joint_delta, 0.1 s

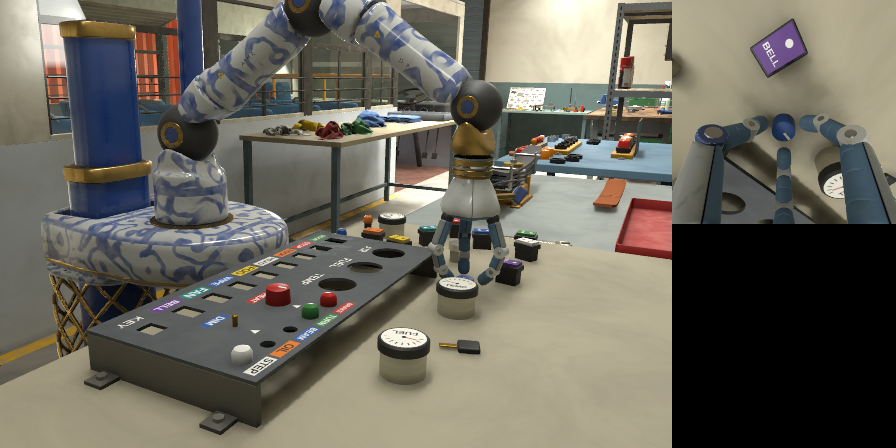R joints -8 44 -11 81 9 56 64, 606 7 30, 0 -1 -100, 35 -93 1, 42, tips 0 -29 146, 25 14 147, -25 14 146. Torso joints 495. Base. Camera 847 -855 322, -46 85 -24, 88 48 1

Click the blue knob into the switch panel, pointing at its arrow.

R501507501503502489499490t500505500i495497500m504498500 B500500500
